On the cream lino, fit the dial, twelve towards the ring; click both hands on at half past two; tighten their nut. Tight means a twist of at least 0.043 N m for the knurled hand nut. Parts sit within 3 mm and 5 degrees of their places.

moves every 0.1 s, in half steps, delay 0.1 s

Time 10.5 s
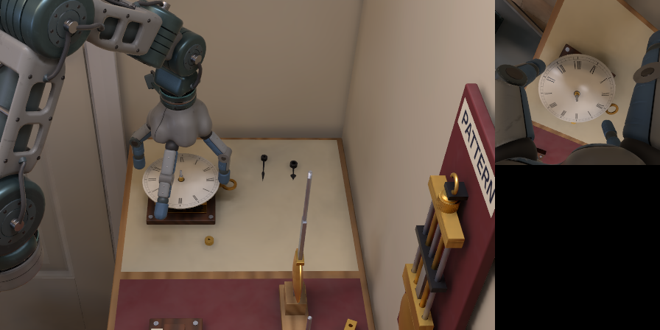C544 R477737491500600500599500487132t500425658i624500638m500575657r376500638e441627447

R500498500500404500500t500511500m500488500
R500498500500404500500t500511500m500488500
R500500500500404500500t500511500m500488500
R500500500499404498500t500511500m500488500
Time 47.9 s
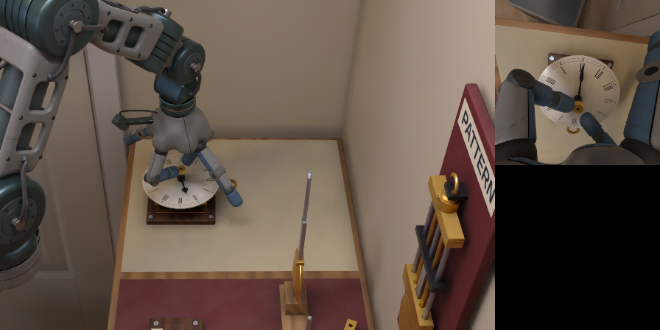C544 R477741491500600500552500585018t500482627i624500638m500518628r376500638e442628449

R500500500500390500500
R500500500500390500500
R500500500500390500500
R500500500500388500500
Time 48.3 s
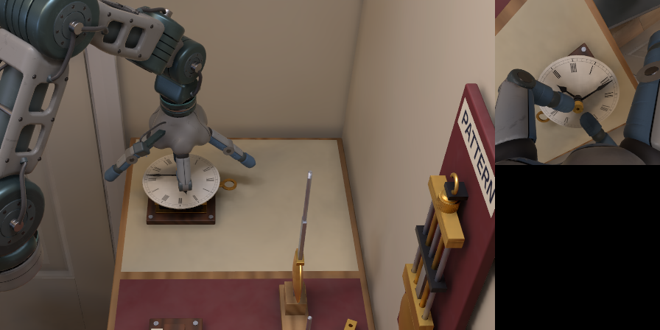C544 R477741491500600500474499597018t500482627i624500638m500518628r376500638e442629448

R500500500499388498500
R498500501499390498500
R498500501500394500500
R500498500500412500500
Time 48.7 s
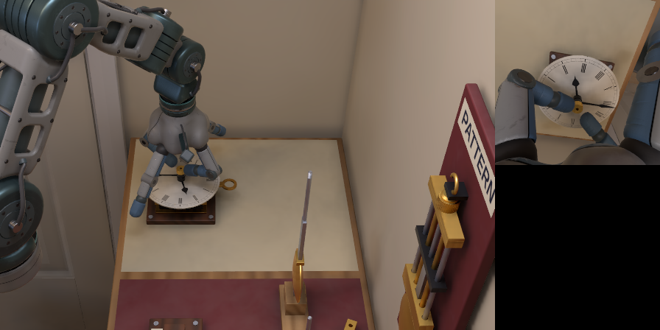C544 R477741491500600500412500547018t500482627i624500638m500518628r376500638e442629448

R502498499500436500500t500505500m500495500
R500500500500464500500
Rt500505500m500495500
Rt500505500m500495500
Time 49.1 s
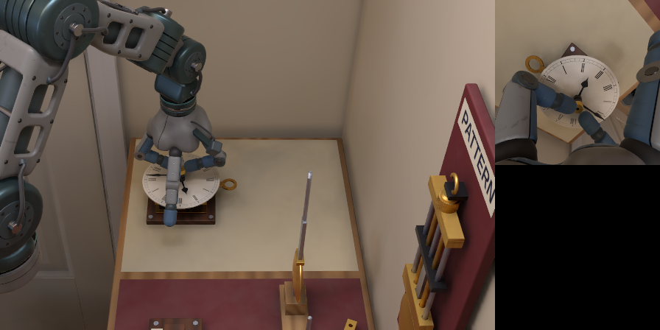C544 R477741491500600500400500508010t500486627i624500638m500515628r376500638e442629448

R500498500500504500500t500505500m500495500e498508494
R500500500500524500500t500501499m500499499e499504496
R500502500500548500500t500503496i496500504m500495494r504500504
R500502500500578500500t500504494i493500506m500492491r507500506
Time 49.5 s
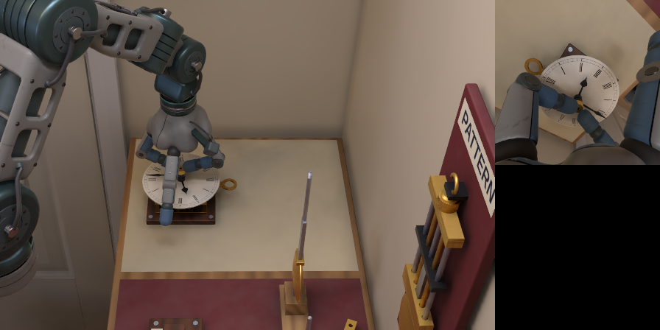C544 R477740491500600500402500520007t500487629i624500638m500513629r376500638e442630448

R500500500500600500500t500505494m500491491
R500500500500610500500t500506495i493500505m500491492r507500505
R500500500498612501500i493500505r507500505
R500500500500612500500i493500505r507500505
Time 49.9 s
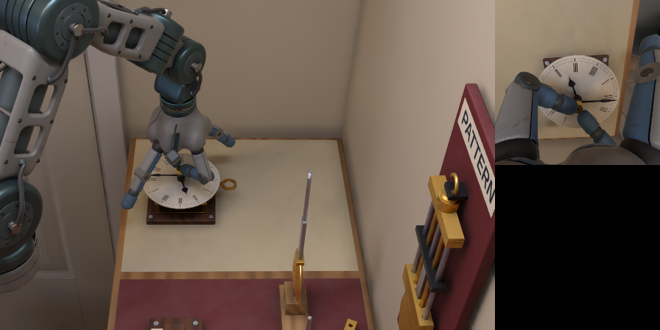C544 R477741491500600500440500580007t500487628i616500645m500513628r384500645e442629448

R500500500500612500500i493500505r507500505
R500500500500612500500i493500505r507500505
R500500500500612500500i493500504r507500504e499502498
R500500500500612500500i493500504r507500504
